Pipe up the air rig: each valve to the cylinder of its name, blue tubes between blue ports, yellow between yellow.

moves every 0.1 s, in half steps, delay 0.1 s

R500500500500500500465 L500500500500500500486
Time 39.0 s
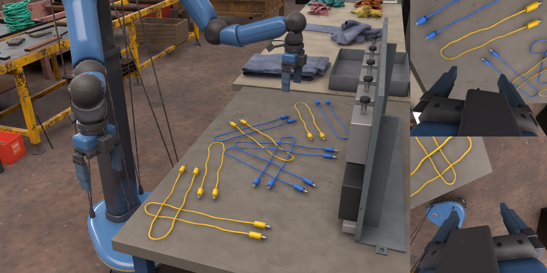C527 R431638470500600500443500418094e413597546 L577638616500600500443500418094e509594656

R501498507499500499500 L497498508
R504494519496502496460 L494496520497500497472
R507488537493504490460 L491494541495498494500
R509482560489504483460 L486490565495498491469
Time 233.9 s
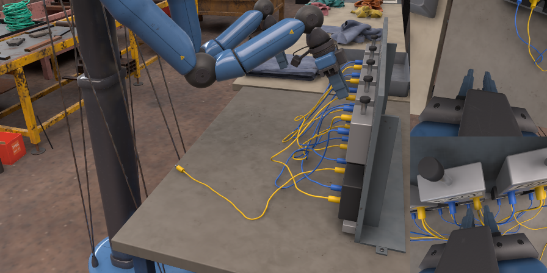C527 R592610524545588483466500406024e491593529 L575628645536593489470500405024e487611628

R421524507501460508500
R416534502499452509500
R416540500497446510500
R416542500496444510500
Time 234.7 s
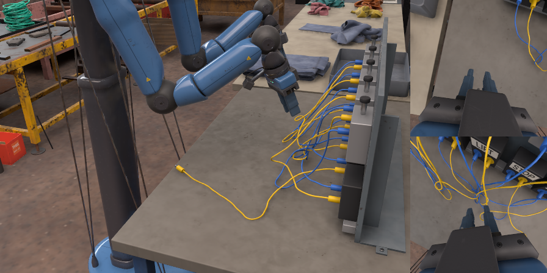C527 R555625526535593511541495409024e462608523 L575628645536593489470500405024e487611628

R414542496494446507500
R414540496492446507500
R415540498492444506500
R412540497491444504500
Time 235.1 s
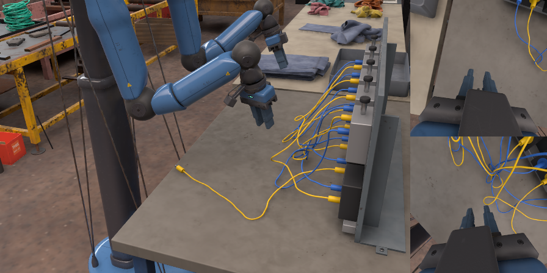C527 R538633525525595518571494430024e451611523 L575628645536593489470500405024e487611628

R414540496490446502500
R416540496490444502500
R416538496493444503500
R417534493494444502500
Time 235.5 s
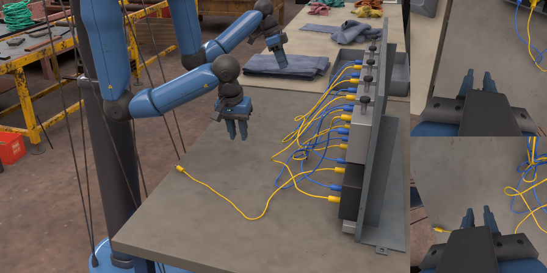C527 R518642525515597519594492467024e435612524 L575628645536593489470500405024e487611628

R419532492494444502500
R420530494495444504500
R420528494495444504500
R422526493498444505500
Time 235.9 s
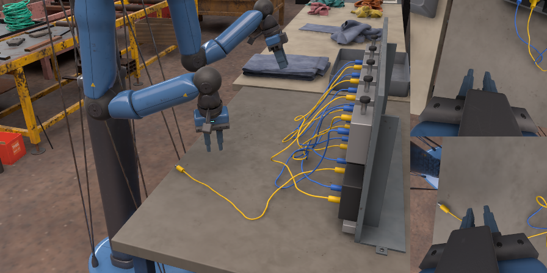C527 R500650523504598520599494510024e421611527 L575628645536593489470500405024e487611628

R427524491499446507500
R434520492496452506500
R448514493498462505500
R465508495500474504500
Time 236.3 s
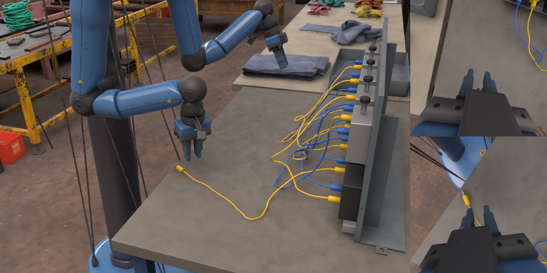C527 R484655521493598517587498549024e411609530 L575628645536593489470500405024e487611628

R481504497499484503500
hold
hold
hold
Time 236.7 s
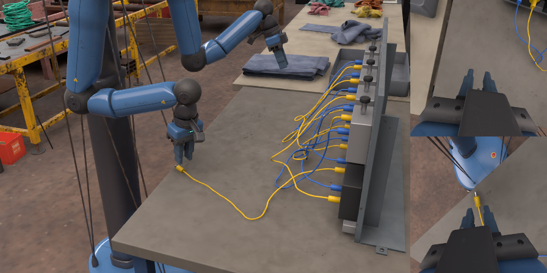C527 R479656521488598515580500560024e408608531 L575628645536593489470500405024e487611628

R498508501503500503500
R495518504507500506500
R494528507509500507500
R494534507513500510500
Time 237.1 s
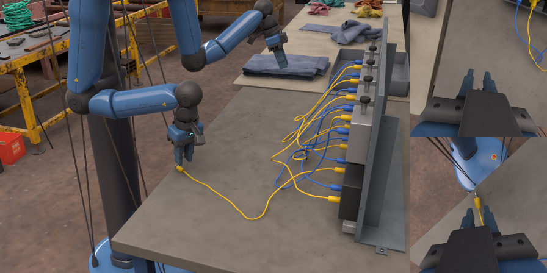C527 R478658521486597518580500560024e409608531 L575628645536593489470500405024e487611628

R493532505512500508500
R495526504509500505500
R496518506506500504500
R497510503503500503476
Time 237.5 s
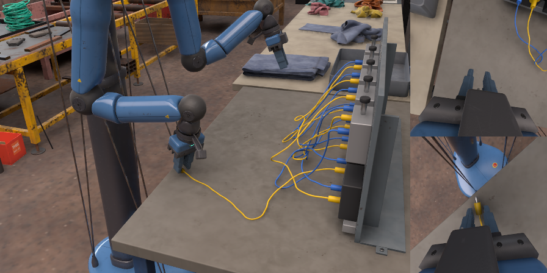C527 R477666522481595526580500560024e412609532 L575628645536593489470500405024e487611628

R498504501
hold
hold
hold
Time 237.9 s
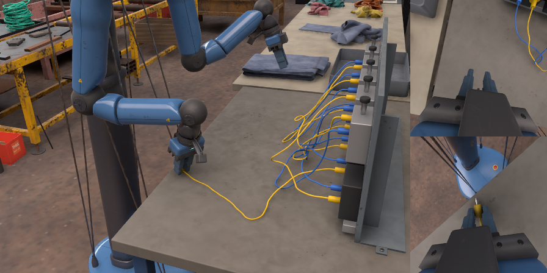C527 R476667523479594527580500560015e413609532 L575628645536593489470500405024e487611628

R500500500
hold
R501492497497500497500
R505484496494502496500
R510474492491506493500
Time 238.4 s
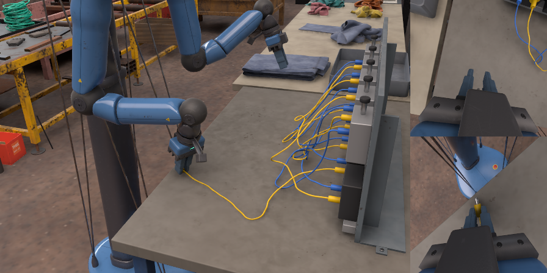C527 R477666523480594526580500560013e412609532 L575628645536593489470500405024e487611628

R518464486490514491500
R530464479492528490500
R542468472494540492500
R552472468497548493500
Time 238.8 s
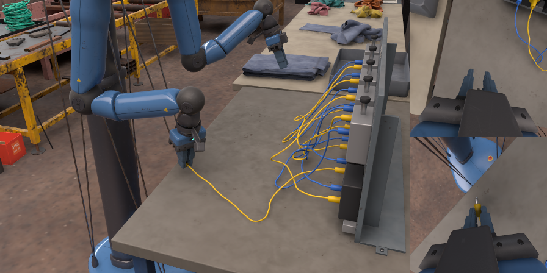C527 R482659519491597522589498546013e413609532 L575628645536593489470500405024e487611628

R557474466499554492500
R558474463500556494500
R558472463498556496500
R559470460498556496500
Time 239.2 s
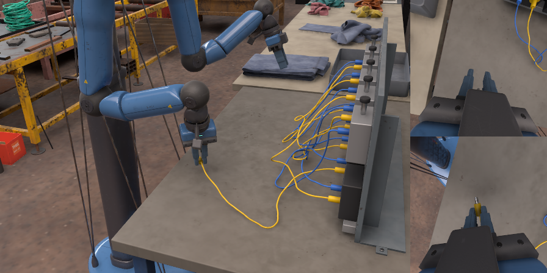C527 R493653512503597522599494512013e420611532 L575628645536593489470500405024e487611628

R561468458501556497500
R561466458504556498500
R561464458504556498500
R562464455504556498500
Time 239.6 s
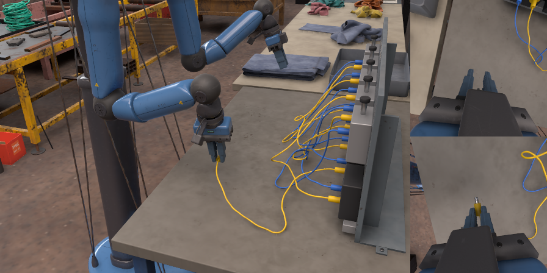C527 R507646503514597519595493469013e431612527 L575628645536593489470500405024e487611628

R562462455504556498500
R562460455506556498500
R563460455506556498500
R563460453505556496500
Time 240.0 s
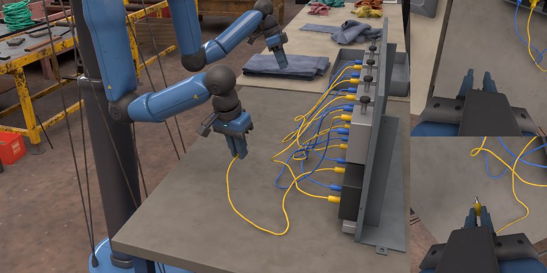C527 R522637491523596514569494427013e446611518 L575628645536593489470500405024e487611628

R563458453503556497500
R561458453503556497500
R561460453505556496500
R563460453505556496500
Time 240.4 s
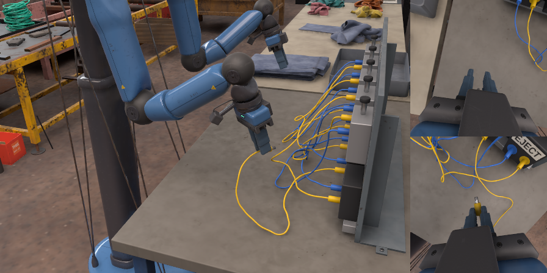C527 R535629482529595506536495407013e456609513 L575628645536593489470500405024e487611628

R562458451503558497500
R560458452502556495500
R561458453501554493500
R560462456502548495500
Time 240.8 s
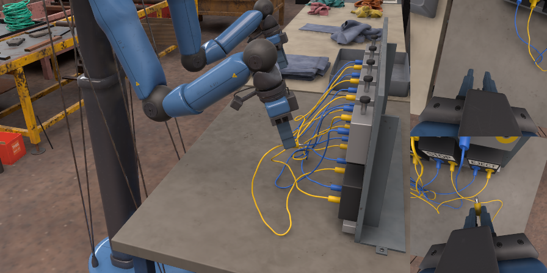C527 R549620471533594496493498400013e469604506 L575628645536593489470500405024e487611628

R557470459502538495500
R550480469500526496500
R543490478499514498500
R529496486
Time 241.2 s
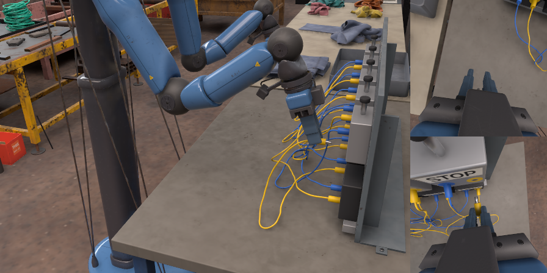C527 R562613462533593487464500407013e480597502 L575628645536593489470500405024e487611628

R516498491
R507498497
hold
hold
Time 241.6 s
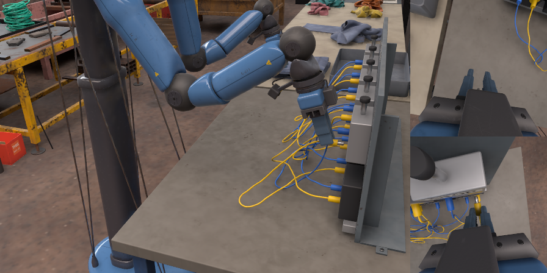C527 R566613460533593486462500407013e483594500 L575628645536593489470500405024e487611628

hold
hold
hold
R503498497
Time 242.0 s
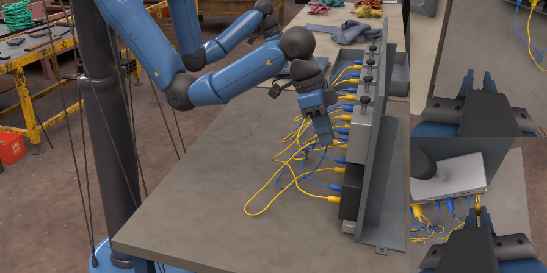C527 R566613460533593486462500407013e483595500 L575628645536593489470500405024e487611628

R507496495
R508498494
R509500496
R511498495
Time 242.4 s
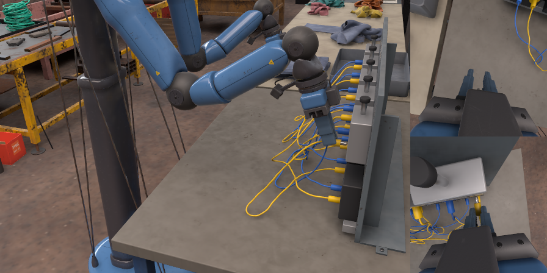C527 R568613459533593486462500407013e484594500 L575628645536593489470500405024e487611628

R513498495
R514500492
R516498491
R520500490
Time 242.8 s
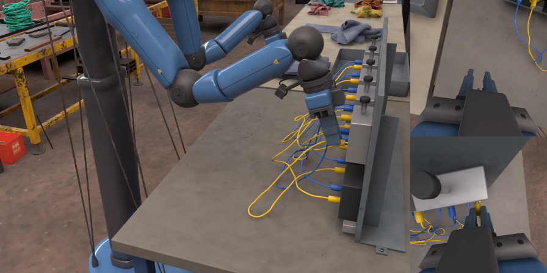C527 R570612458532594487462500407013e487591498 L574628645536593489470500405024e487611628

R525500488
R529500486
R529500486
R529500486
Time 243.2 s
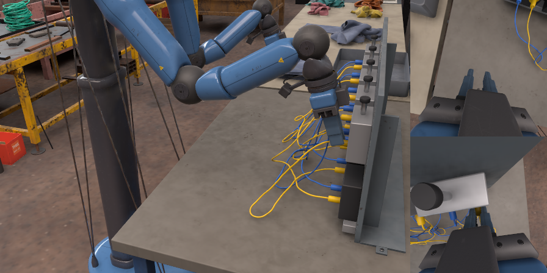C527 R571612458530595488462500407013e489589497 L574627645536592489470500405024e487611628

R527500487497502493500
R520500490
R510502494
R505502496
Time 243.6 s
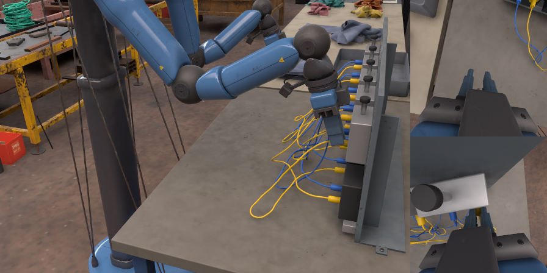C527 R571612458531594488462500407013e489589497 L574628645536593489470500405024e487611628

R499502498
hold
hold
hold
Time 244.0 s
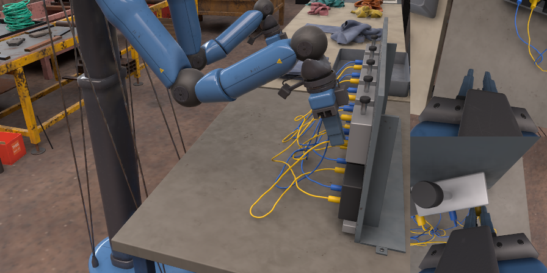C527 R571612458533593486462500407013e488591498 L575628645536593489470500405024e487611628

R502500499500500500511
hold
hold
hold
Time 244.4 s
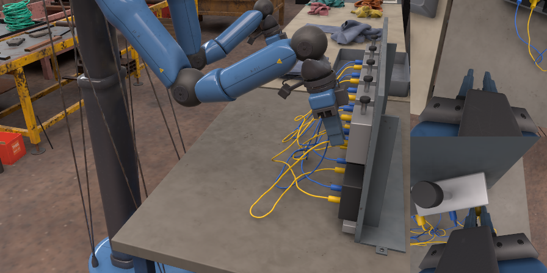C527 R571612458533594487462500407017e488591498 L575628645536593489470500405024e487611628

hold
R498500501
R494498502
R489494505
R477490507
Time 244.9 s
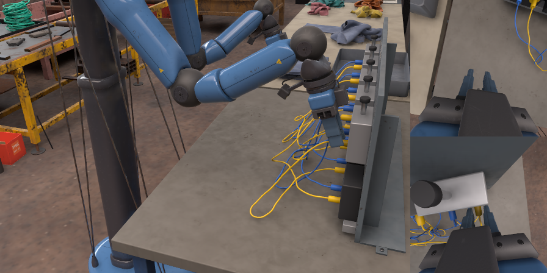C527 R571612458533594486462500408024e487591498 L575628645536593489470500405024e487611628

R460488508
R443492504499502498500
R428500497
R417510487500502500500
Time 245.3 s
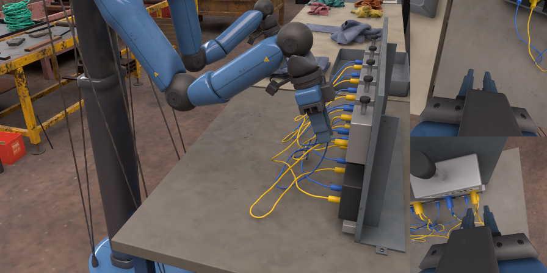C527 R561610459534593486461500408024e479597500 L575628645536593489470500405024e487611628

R411520478
R408526475500504500500
R408526475
R406524476500504500500
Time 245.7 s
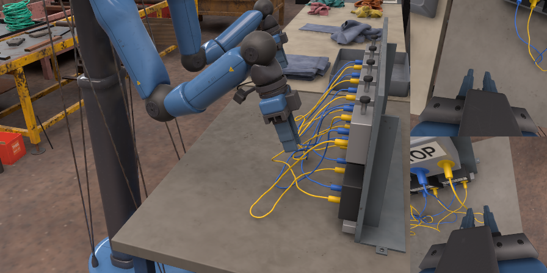C527 R543614455534593485460500409024e468603502 L575628645536593489470500405024e487611628

R405524474
R408526475500504500500
R408526475
R407524473500504500500
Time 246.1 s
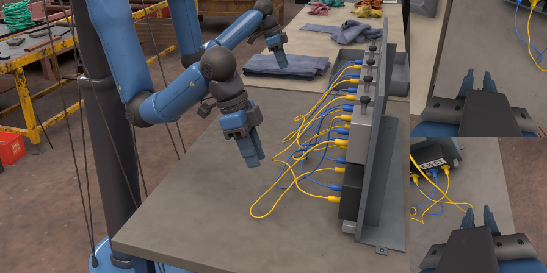C527 R522620450534593484457500410024e454608506 L575628645536593489470500405024e487611628

R407524473
R410524476
R418522480500504500500
R435518483
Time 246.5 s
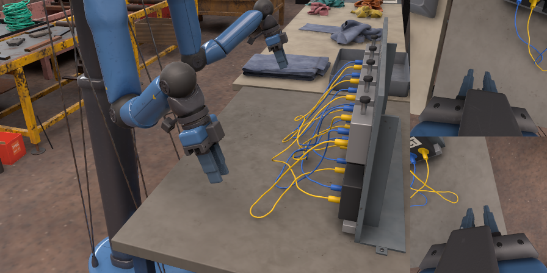C527 R501625444534593484456501410024e444611511 L575628645536593489470500405024e487611628

R456512488
R477506492
R492502497
hold
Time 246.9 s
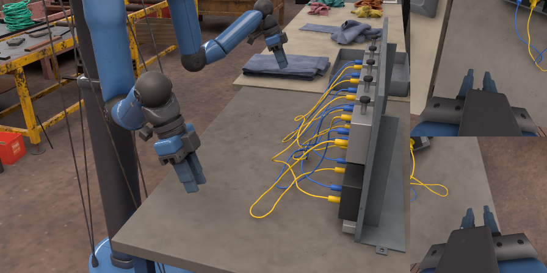C527 R491628441534593483454501411024e440611514 L575628645536593489470500405024e487611628

hold
hold
hold
hold
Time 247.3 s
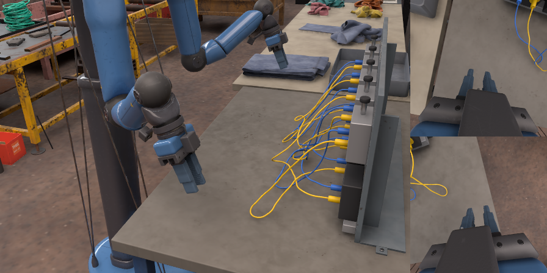C527 R491628441534593483454501411024e440611514 L575628645536593489470500405024e487611628

hold
hold
hold
hold
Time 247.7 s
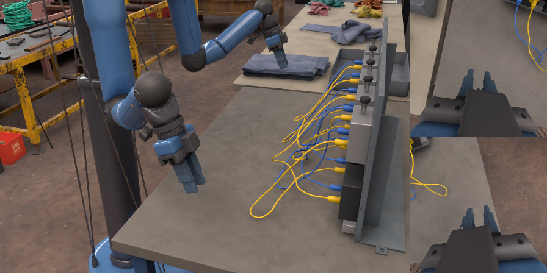C527 R491628441534593483454501411024e440611514 L575628645536593489470500405024e487611628

done
